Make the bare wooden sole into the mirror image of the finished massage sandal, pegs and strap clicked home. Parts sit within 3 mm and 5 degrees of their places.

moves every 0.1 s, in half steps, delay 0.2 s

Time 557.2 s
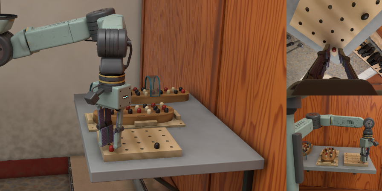C517 R488606497500600500579500439024e475545586

R500506500
hold
hold
R500498500500500500476
hold
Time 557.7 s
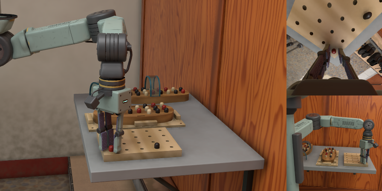C517 R488608497500600500579500439024e476546587

R500500500
hold
hold
hold
hold
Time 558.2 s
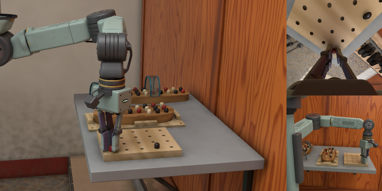C517 R488608497500600500579500439012e475546587

hold
R500498500
R500490500
R501476502
R498456509
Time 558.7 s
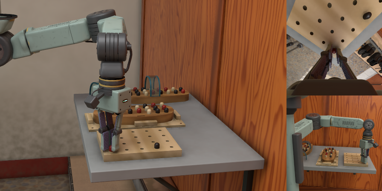C517 R488607497500600500579500439011e475545587

R495444520
R490452548
R487466576
R484482591
R483494595
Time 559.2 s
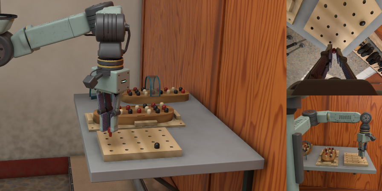C517 R486595507501600500579499438011e474539597

R483500595
R481500596
R481502596
R481502596
R481502596
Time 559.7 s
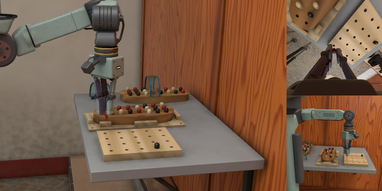C517 R482594532501600499579499438011e469537622

R482504591
R486512580
R489518563
R495518536
R498516515
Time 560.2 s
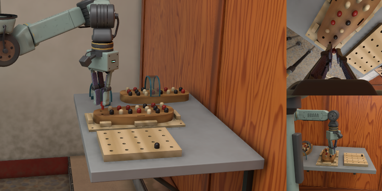C517 R477597555501600499579499439011e459540643

R499510502
R500504500
hold
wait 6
R500508500
R502514501
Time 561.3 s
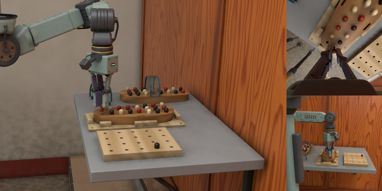C517 R477599557500600500579500439011e458541645

R502516501
R500514500
R500518500
R500522500
R500524500
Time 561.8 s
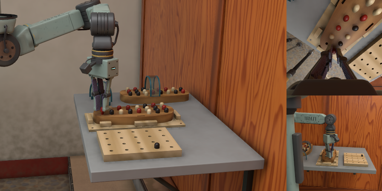C517 R477603557500600500579500438011e459543645

R500526500
R500522500
hold
R500512500
R500502500
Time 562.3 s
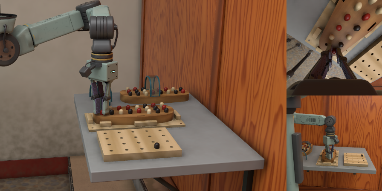C517 R477604557501600500579499439011e459543645

R500498500
R500496500
hold
R500496500
hold
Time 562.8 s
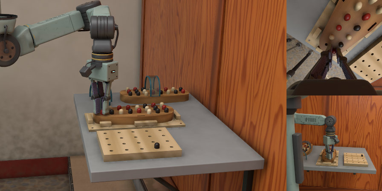C517 R477604557500600500579500439011e459543645

hold
hold
R500502500
R500504500500500500510
R500504500500500500508
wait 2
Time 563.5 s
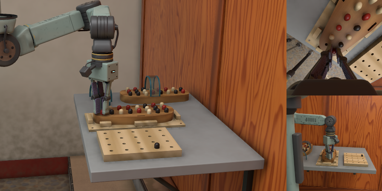C517 R477604557500600500579500439014e459543645

R500498500
R500486500
R503474497
R517470477500498500500
R535474454500498500505
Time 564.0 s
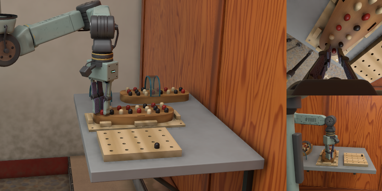C517 R477603557500600500579500439019e459542645

R549484436500498500500
R557492425500498500500
R558498423500496500500
R560500420
R560500420499498498500
